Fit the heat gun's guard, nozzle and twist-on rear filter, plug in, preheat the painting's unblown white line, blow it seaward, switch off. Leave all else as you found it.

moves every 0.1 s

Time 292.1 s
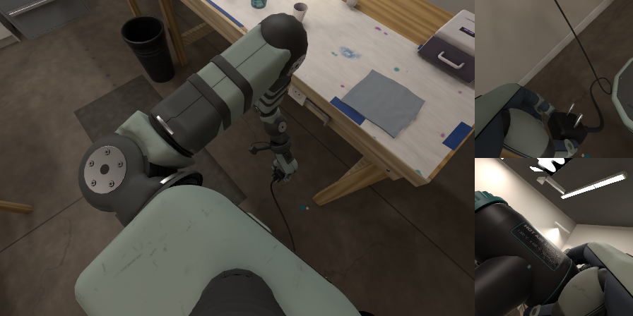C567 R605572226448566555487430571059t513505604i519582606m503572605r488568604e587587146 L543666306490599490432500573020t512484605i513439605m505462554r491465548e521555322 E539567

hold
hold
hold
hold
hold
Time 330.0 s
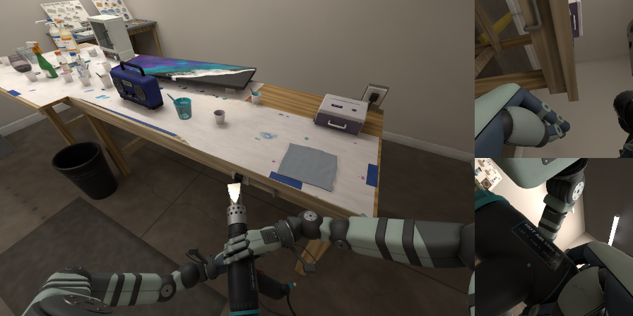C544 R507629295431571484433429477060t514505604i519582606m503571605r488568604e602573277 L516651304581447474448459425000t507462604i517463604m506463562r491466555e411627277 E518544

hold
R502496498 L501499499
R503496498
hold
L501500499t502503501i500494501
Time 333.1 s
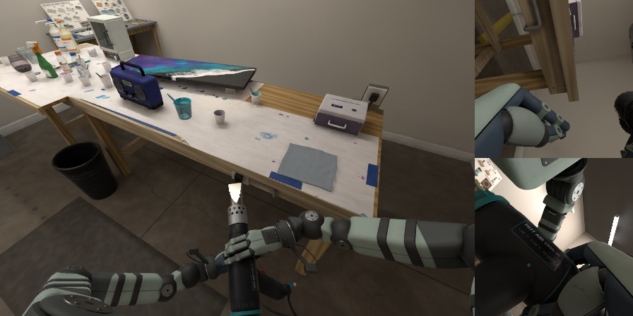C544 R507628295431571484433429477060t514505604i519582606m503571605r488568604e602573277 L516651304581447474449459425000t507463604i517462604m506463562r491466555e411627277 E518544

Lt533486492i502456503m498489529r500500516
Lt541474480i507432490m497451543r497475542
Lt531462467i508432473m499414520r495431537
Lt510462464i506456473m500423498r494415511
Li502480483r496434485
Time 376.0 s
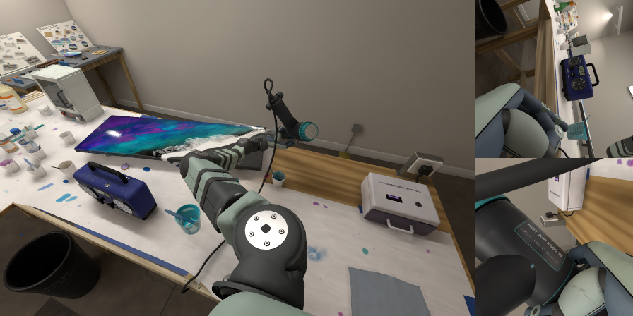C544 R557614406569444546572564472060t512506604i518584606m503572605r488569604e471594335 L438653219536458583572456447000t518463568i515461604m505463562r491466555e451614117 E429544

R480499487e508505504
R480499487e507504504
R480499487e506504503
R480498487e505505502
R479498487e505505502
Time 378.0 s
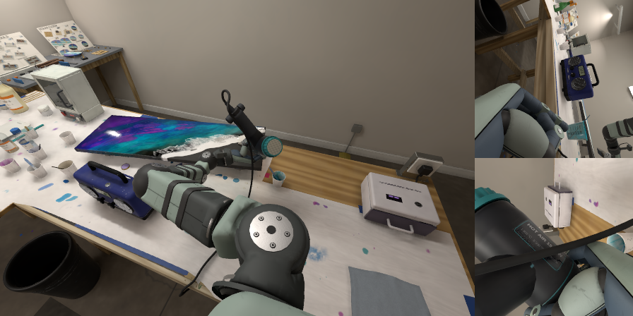C544 R525614387569444546571564472060t512506604i519583606m503572605r488569604e451588317 L438653219536458584572456447000t518463568i515461604m505463562r491466555e451614118 E429544

hold
R506499502
R513499507
R518499510500500500500
R518499510
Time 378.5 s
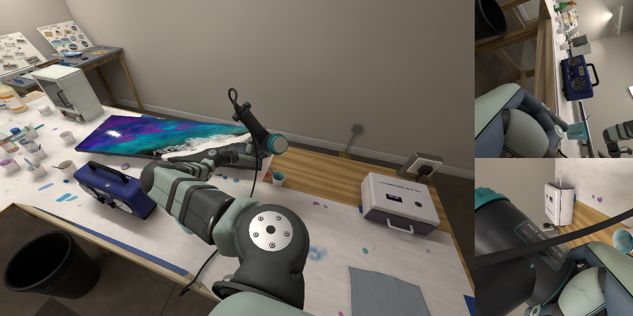C544 R531614391569444546571564472060t512506604i519583606m503572605r488569604e454589320 L438653219536458583572456447000t518463568i515461604m505463562r491466555e451614118 E429544

R517499509
R516498509
R516498509
R517499509
R518500509
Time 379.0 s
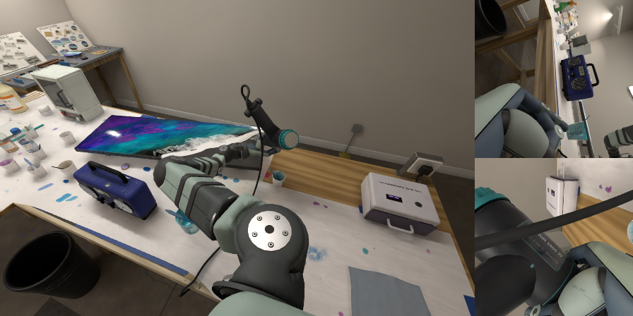C544 R540614396569444546572564472060t512506604i519583606m503572605r488569604e459590326 L438653219536458583572456447000t518463568i515461604m505463562r491466555e451614118 E429544

R518499509
R517498509
R516499509
R517499509
R517499508
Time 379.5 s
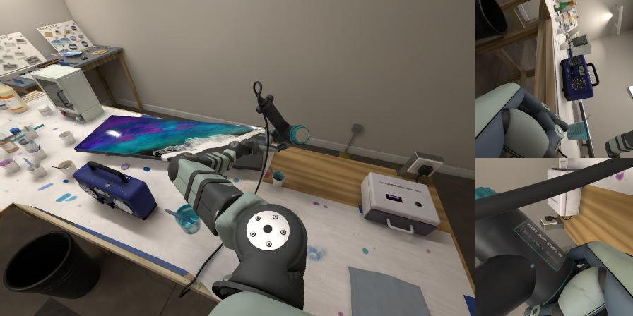C544 R550614402568443546572564472060t512506604i518583606m503572605r488569604e466593331 L438653219536458583572456447000t518463568i515461604m505463562r491466555e451614117 E429544

R517499508
R517499508
R517499508
R517499507
R517499507
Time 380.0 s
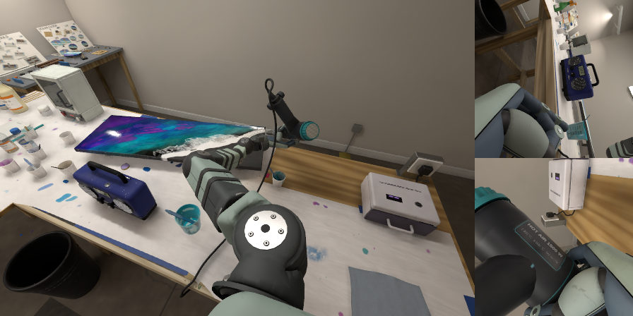C545 R560614408568443546572564472060t512506604i518583606m503572605r488569604e473595336 L438653219536458583572456447000t518463568i515461604m505463562r491466555e450614117 E429544

R514499506
R502499499
R488499491
R479499486
R478499485
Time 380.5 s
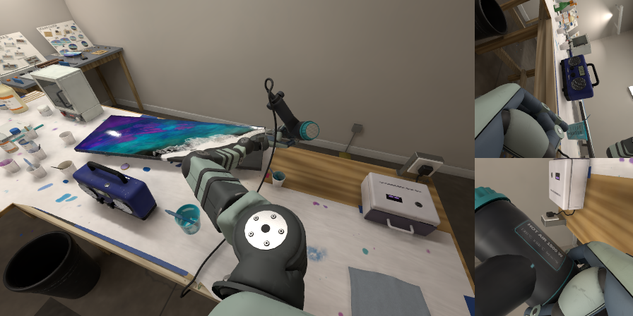C545 R558614406568443546572564472060t512506604i518584606m503572605r488569604e473595335 L438653218536458583572456447000t518463568i515461604m505463562r491466555e450614117 E429544

R479499486
R480499487
R480500487
R480499487e507503504
R480499487e507504504
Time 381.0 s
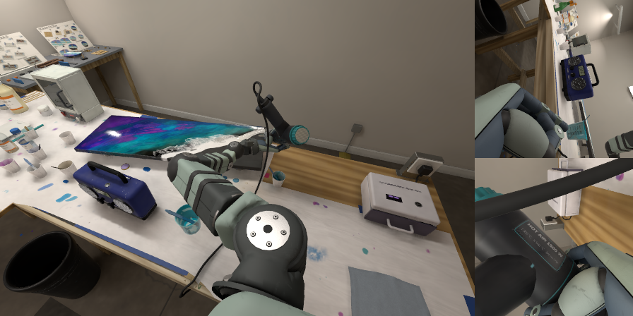C544 R548614401568443546572564472060t512506604i518583606m503572605r488569604e465593331 L438653219536458583572456447000t518463568i515461604m505463562r491466555e450614117 E429544

R480499487e505503503
R480499487e504504502
R479498487e504504502
R480499487e505502504
R479499487
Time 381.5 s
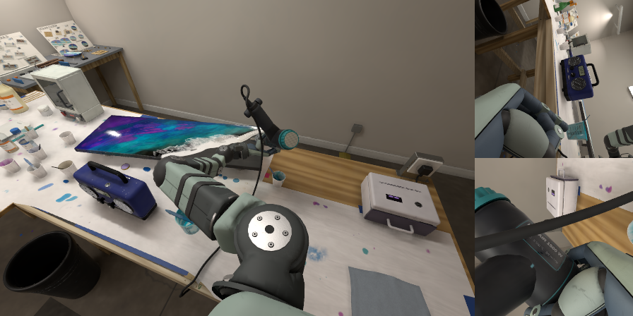C544 R538614395568444546572564472060t512506604i518583606m503572605r488569604e459590326 L438653219536458583572456447000t518463568i515461604m505463562r491466555e451614118 E429544

R480499487
R480499487
R480499487
R479499487
R479499488
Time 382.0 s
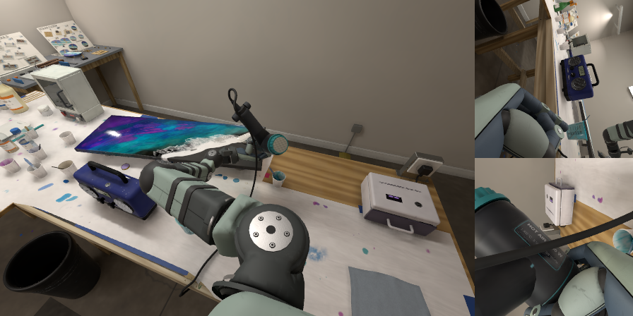C544 R530614390569444546572564472060t512506604i518583606m503572605r488569604e453588320 L438653219536458583572456447000t518463568i515461604m505463562r491466555e451614118 E429544

R482499489
R496499497
R509499505
R518499510
R518499511
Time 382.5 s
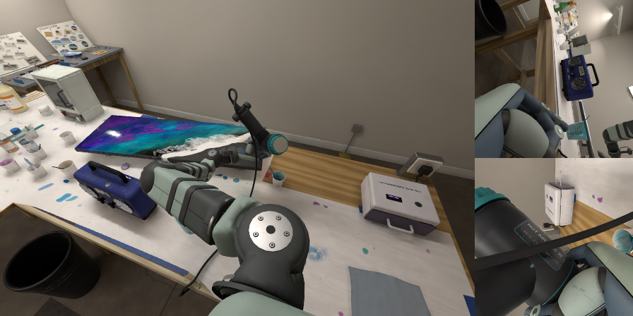C544 R531614391569444546571564472060t512506604i519583606m503572605r488569604e454589320 L438653219536458584572456447000t518463568i515461604m505463562r491466555e451614118 E429544

R517498510
R516498509
R516499508
R517499508
R518499509
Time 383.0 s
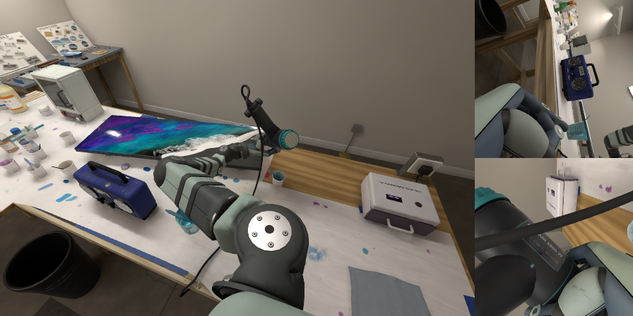C544 R541614396569443546572564472060t512506604i518583606m503572605r488569604e459591326 L438653219536458583572456447000t518463568i515461604m505463562r491466555e451614118 E429544

R518499509
R517499509
R516499509
R516499509
R517499508
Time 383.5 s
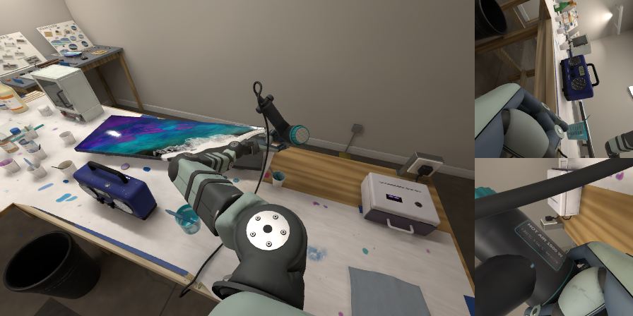C544 R550614402568443546572564472060t512506604i518583606m503572605r488569604e466593331 L438653219536458584572456447000t518463568i515461604m505463562r491466555e451614117 E429544

R517499508
R517499508
R517499508
R517499507
R517499507
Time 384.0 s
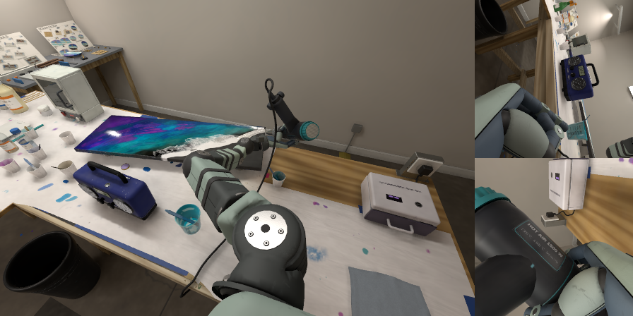C545 R560615408568443546572564472060t512506604i518584606m503572605r488569604e473595336 L438653219536458583572456447000t518463568i515461604m505463562r491466555e450614117 E429544

R516499507
R509499503
hold
R498499496
hold
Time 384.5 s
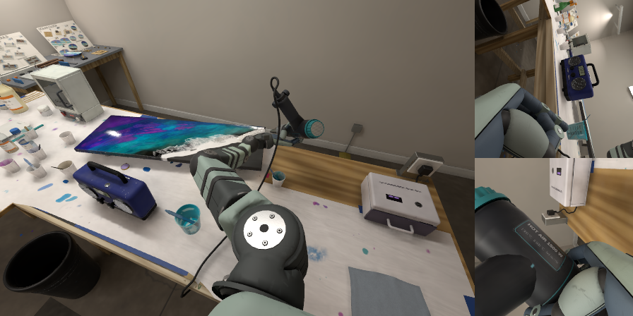C545 R564614410568443546572564472060t512506604i518584606m503572605r488569604e477596338 L438653219536458583572456447000t518463568i515461604m505463562r491466555e450614117 E429544

hold
hold
R499500497
R500500498
hold
hold
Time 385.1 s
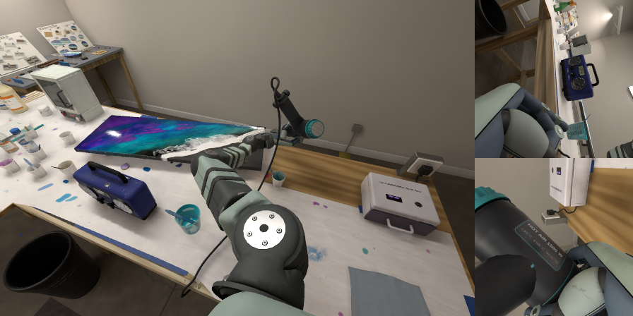C545 R564615410568443546572564472060t512506604i518584606m503572605r488569604e478597338 L438653219536458583572456447000t518463568i515461604m505463562r491466555e450614117 E429544

hold
R490498492
R483498487
R479499485
R479499486
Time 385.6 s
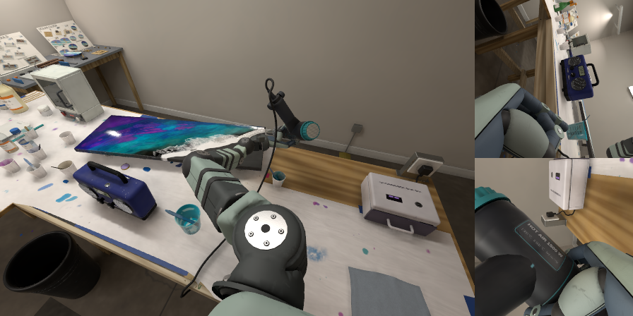C545 R558614406568443546572564472060t512506604i518584606m503572605r488569604e473595336 L438653219536458583572456447000t518463568i515461604m505463562r491466555e451614117 E429544

R480499487
R480499487
R480500487500500501500
R480499487e507503504
R480499487e507504504
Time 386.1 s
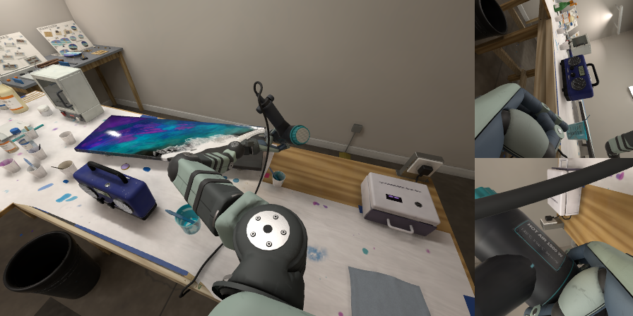C544 R548614401568443546572564472060t512506604i518583606m503572605r488569604e465593331 L438653219536458583572456447000t518463568i515461604m505463562r491466555e451614117 E429544

R480499487e505503503
R480499487e505504503
R480498487e505503503
R479498487e504504502
R479499487e505504503
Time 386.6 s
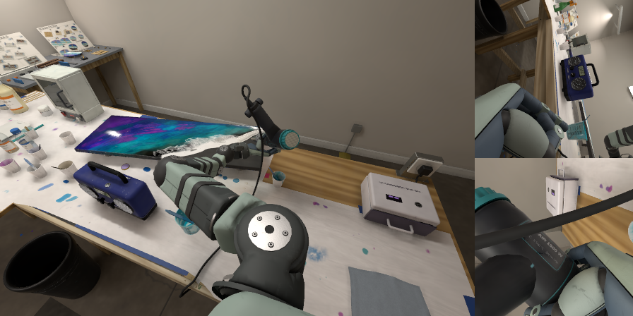C544 R539614395568444546572564472060t512506604i518583606m503572605r488569604e459590326 L438653219536458583572456447000t518463568i515461604m505463562r491466555e451614118 E429544

R479499487e504503503
R480499487e504503503
R480499487e503503502
R480499487e504503503
R479499487e504503503
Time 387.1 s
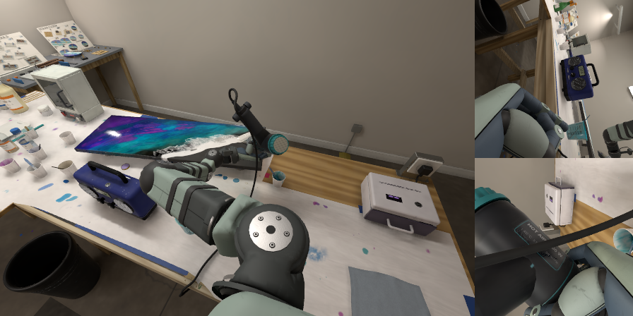C544 R529614389569444546572564472060t512506604i518583606m503572605r488569604e453589320 L438653219536458583572456447000t518463568i515461604m505463562r491466555e451614118 E429544

R482499489e505504504
R495498496e512504513
R509498505e520507522
R518499510e524508527
R519500511e526510527
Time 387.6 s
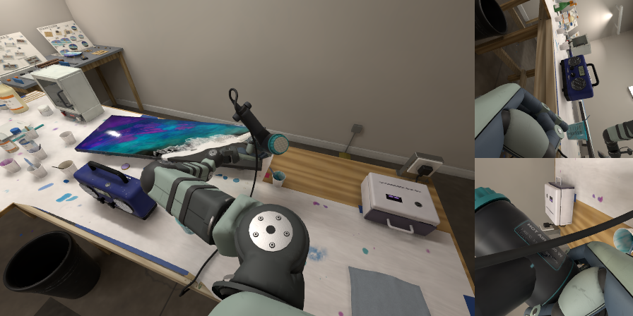C544 R531614391569444546571564472060t512506604i519583606m503572605r488569604e454589320 L438653219536458583572456447000t518463568i515461604m505463562r491466555e451614118 E429544

R517499510e526509526
R516498509e526509525
R516498508e526509524
R517499508e528511524
R518499509e529513523
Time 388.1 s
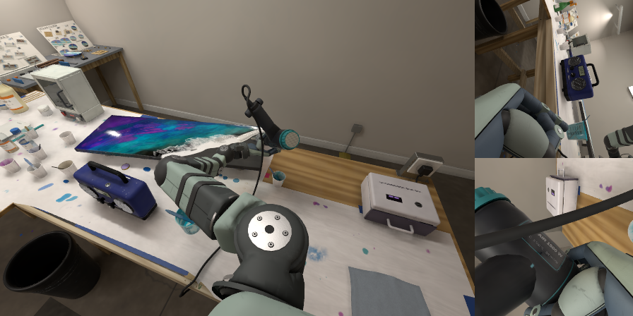C544 R541614396569443546572564472060t512506604i518583606m503572605r488569604e459590326 L438653219536458583572456447000t518463568i515461604m505463562r491466555e451614118 E429544

R518499509e529511523
R517499509e531512523
R516499508e531511522
R516499509e532513521
R517499508e533513520
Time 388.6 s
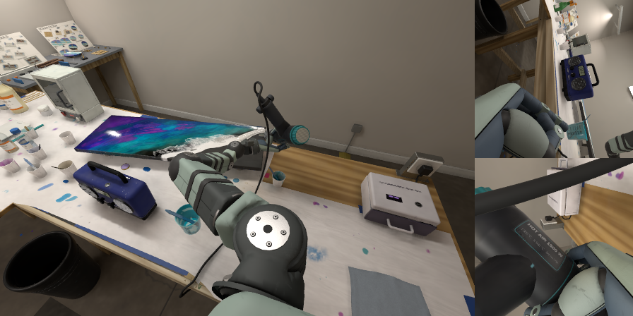C544 R549614402568443546572564472060t512506604i518583606m503572605r488569604e466593331 L438653219536458584572456447000t518463568i515461604m505463562r491466555e450614117 E429544

R518499508e534512520
R517498508e536512520
R516499507
R516499507
R517499507
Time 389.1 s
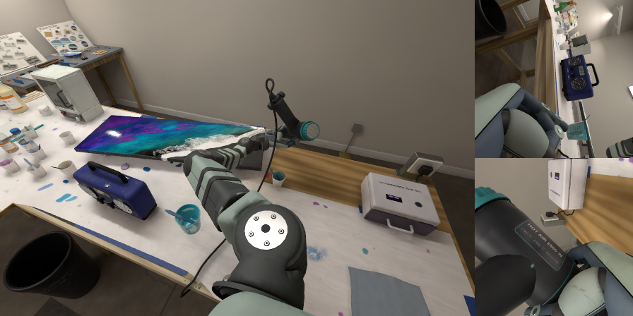C544 R560615408568443546572564472060t512506604i518583606m503572605r488569604e474595336 L438653219536458583572456447000t518463568i515461604m505463562r491466555e450614117 E429544

R515499506
R502499499
R487499491
R479499486
R478499485
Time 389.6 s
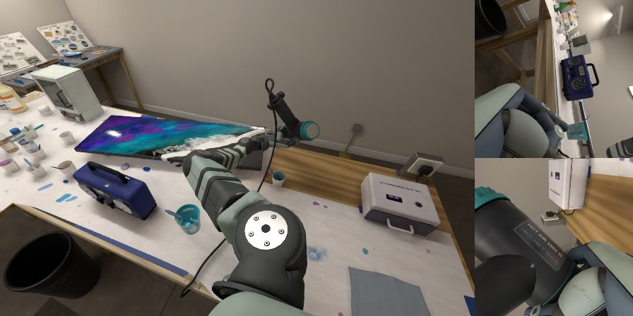C545 R558614406568443546572564472060t512506604i518584606m503572605r488569604e473595336 L438653219536458583572456447000t518463568i515461604m505463562r491466555e450614117 E429544

R479499486
R481499487
R481499487
R480499487
R479499487
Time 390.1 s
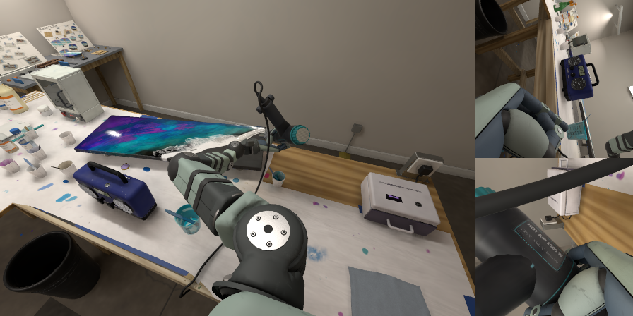C544 R548614401568444546572564472060t512506604i518584606m503572605r488569604e465592331 L438653219536458583572456447000t518463568i515461604m505463562r491466555e450614117 E429544

R479499487
R480499487
R480499487
R480499487
R479499487
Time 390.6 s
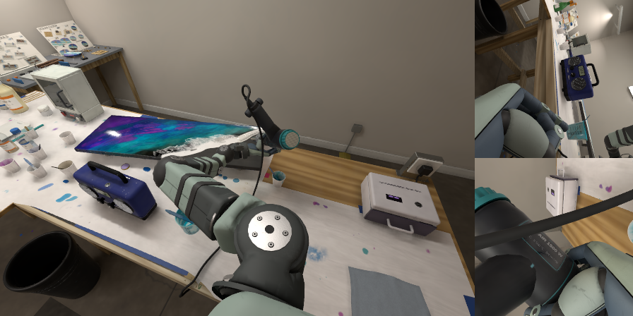C544 R539614395569444546572564472060t512506604i518583606m503572605r488569604e459590326 L438653219536458583572456447000t518463568i515461604m505463562r491466555e451614118 E429544

R479499487
R480499487
R480499488
R480499488
R480499488e505502505
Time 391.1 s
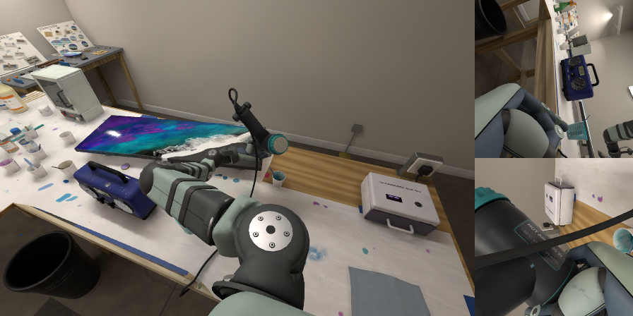C544 R529614390569444546571564472060t512506604i518583606m503572605r488569604e453589320 L438653219536458583572456447000t518463568i515461604m505463562r491466555e451614118 E429544

R481499488e505502505
R487499491e508504508
Re511505512
hold
hold
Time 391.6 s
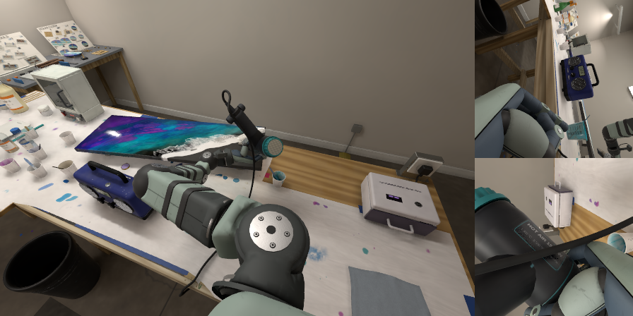C544 R525614387569444546571564472060t512506604i518583606m503572605r488569604e451588317 L438653219536458583572456447000t518463568i515461604m505463562r491466555e451614118 E429544

hold
hold
R505498503
R513499508
R518499510
R519499510
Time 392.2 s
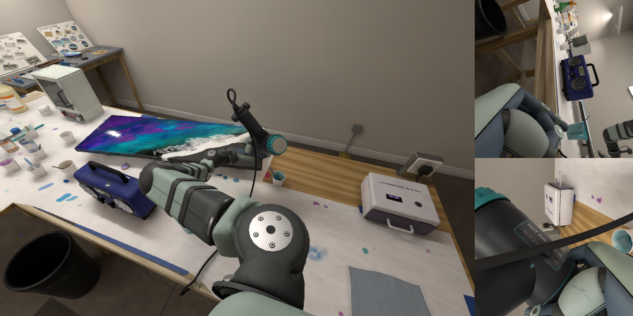C544 R530614390569444546571564472060t512506604i518583606m503572605r488569604e454589320 L438653219536458583572456447000t518463568i515461604m505463562r491466555e451614118 E429544

R518499510
R516499509
R516499508
R517499509
R517499509
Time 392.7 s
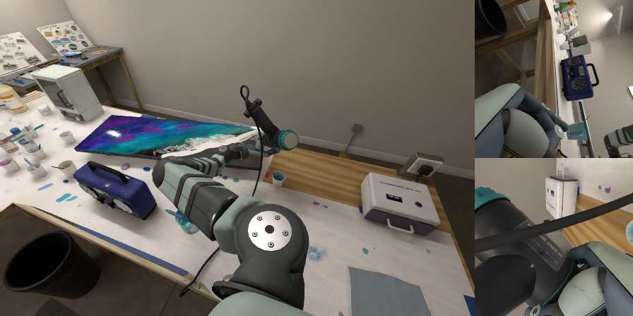C544 R540614396569444546571564472060t512506604i518583606m503572605r488569604e459591326 L438653219536458583572456447000t518463568i515461604m505463562r491466555e451614118 E429544

R517498509
R517499509
R517499509
R517499508
R517499508
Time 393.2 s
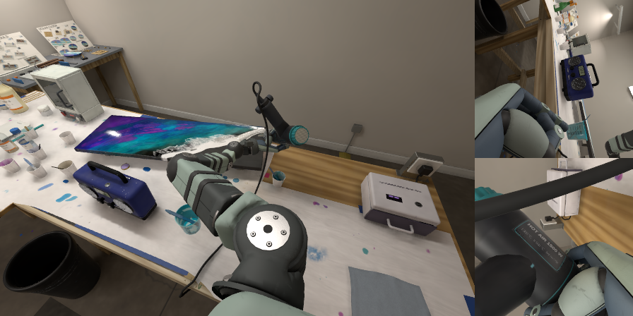C544 R550614402568443546572564472060t512506604i518583606m503572605r488569604e466593331 L438653219536458584572456447000t518463568i515461604m505463562r491466555e450614117 E429544

R517499508
R517499508
R517499508
R517499508
R517499507
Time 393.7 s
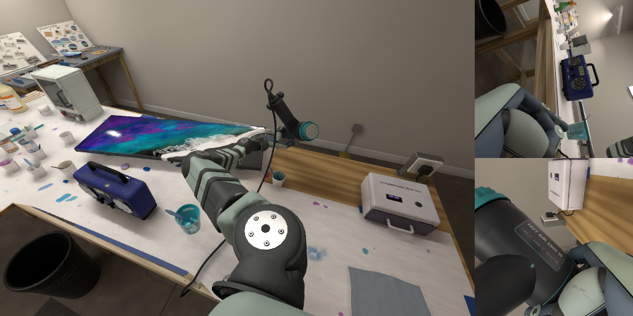C544 R559614407568443546572564472060t512506604i518584606m503572605r488569604e473595336 L438653219536458583572456447000t518463568i515461604m505463562r491466555e450614117 E429544

R514499506
R501499499
R488499491
R479499486
R478499485
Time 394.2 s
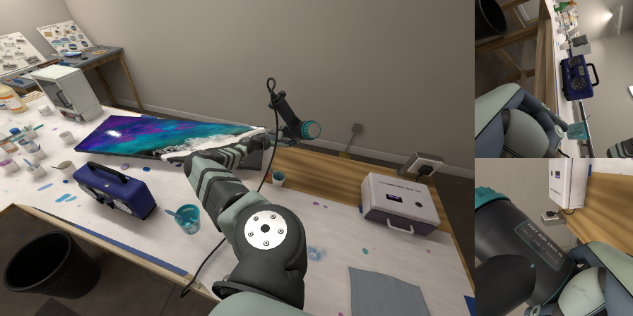C545 R559614407568443546572564472060t512506604i518584606m503572605r488569604e473595335 L438653218536458584572456447000t518463568i515461604m505463562r491466555e450614117 E429544

R479499486e507504503
R481499487e508504504
R481499487e506504503
R480499487e505505502
R479499487e505505502
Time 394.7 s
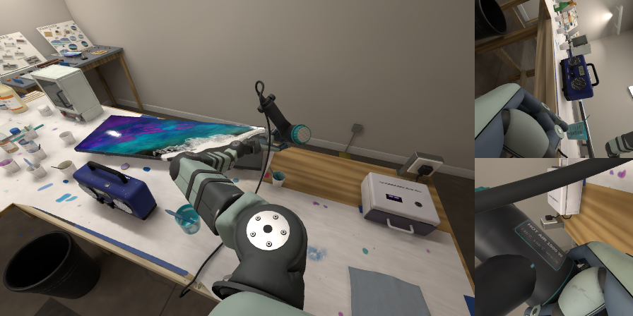C544 R550614402568444546572564472060t512506604i518584606m503572605r488569604e465592331 L438653219536458583572456447000t518463568i515461604m505463562r491466555e450614117 E429544

R478499486e506505503
R479499486e505504503
R480499487e505504503
R480498487e504504502
R480499487e504504502
